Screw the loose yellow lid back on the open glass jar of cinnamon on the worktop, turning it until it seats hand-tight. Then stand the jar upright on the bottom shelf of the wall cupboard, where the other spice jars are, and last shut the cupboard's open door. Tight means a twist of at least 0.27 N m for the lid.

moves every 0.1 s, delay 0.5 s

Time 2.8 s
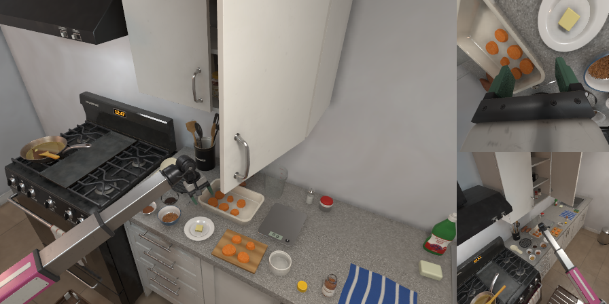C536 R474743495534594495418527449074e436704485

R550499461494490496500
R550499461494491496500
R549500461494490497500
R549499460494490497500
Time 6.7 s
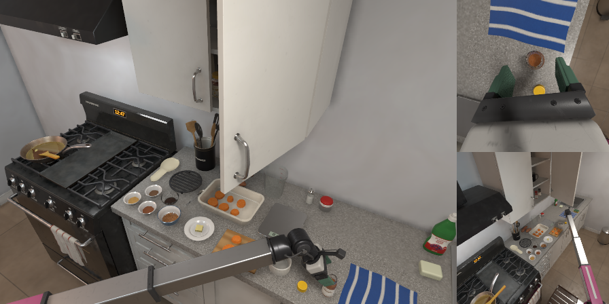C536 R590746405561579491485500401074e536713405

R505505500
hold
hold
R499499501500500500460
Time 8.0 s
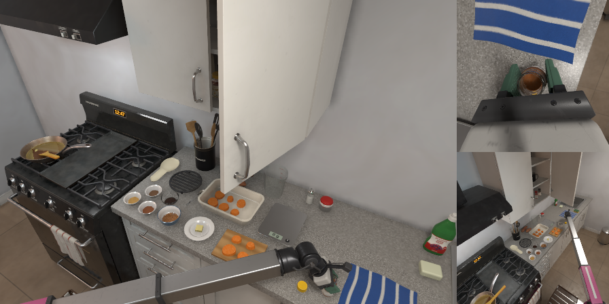C536 R598762404561579491485500401043e544726403

R498468501
R488470503
R478476506500499500500
R467485509
R460493510500498500500
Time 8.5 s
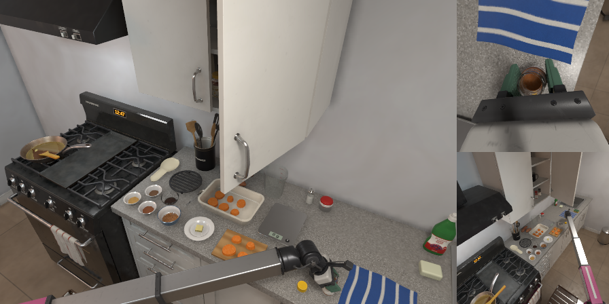C536 R599758403561579491485500401043e544723403

R456498511
R456499512500498500500
R457499512
R457498511500498500500
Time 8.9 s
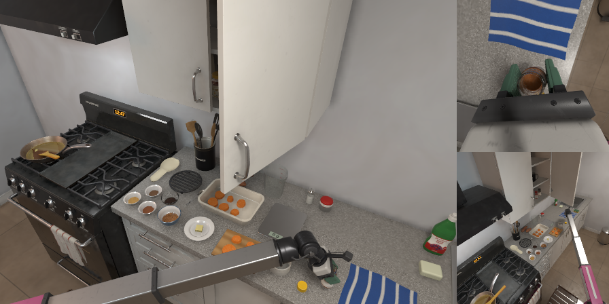C536 R594747405561579491486500401043e540712404

R457498511
R457498511500499500500
R457498512499498500500
R457499512
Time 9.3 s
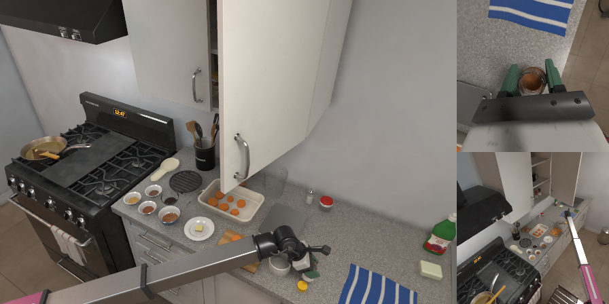C536 R576745409561579493488500401043e522712407

R463506510500499500500
R472515507
R484521504500499500500
R494523502
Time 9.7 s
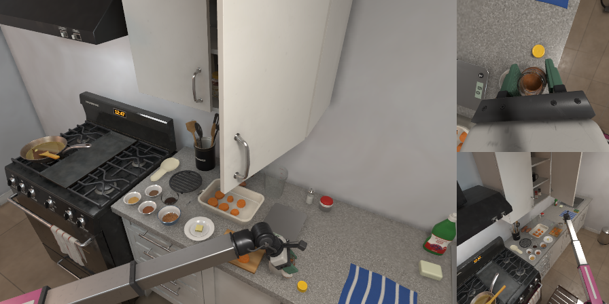C536 R558746413561579494490501401043e503712410

R499521501
R499517501
R499513501
R499510501
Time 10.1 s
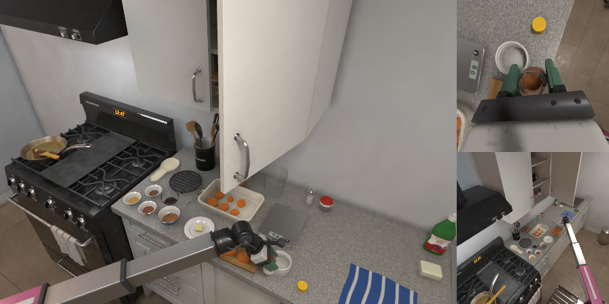C536 R542749417562579495492500400043e488716413

R499505501
hold
hold
R499498501
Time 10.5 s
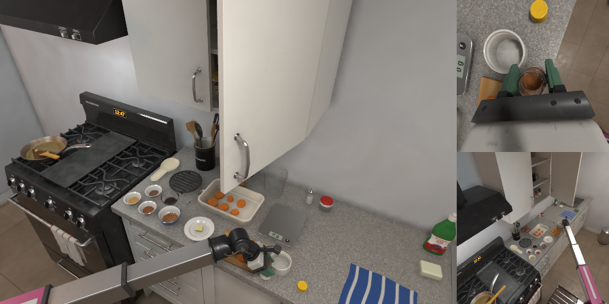C536 R541759417562579495493500400043e486725413

hold
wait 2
R500498500500500500517
hold
R499498501
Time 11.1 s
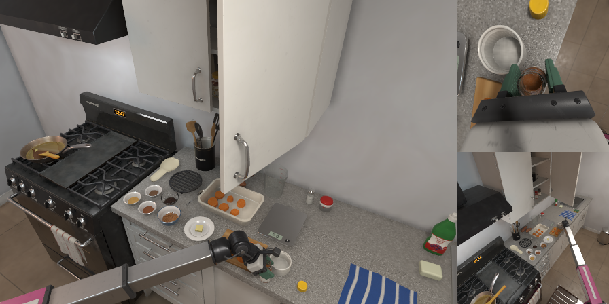C536 R540762418562579495493500400043e486727413

hold
R498496501
R494489501
R489480501
R484473502
R486471501501501501500
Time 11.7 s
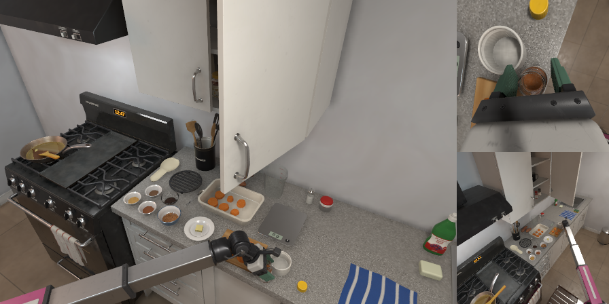C536 R541762418562579495493500400060e486727413

R497474498504505506500
R512481495507508512500
R527494494508511516500
R537504492508513517500
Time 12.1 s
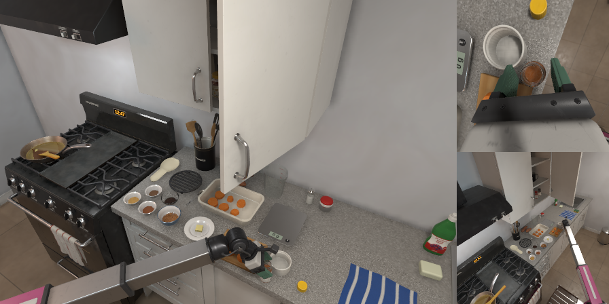C536 R538756418562579495493500400060e484723413

R540507491507514518500
R539506491506514518500
R538505492506514518500
R538506492505514518500
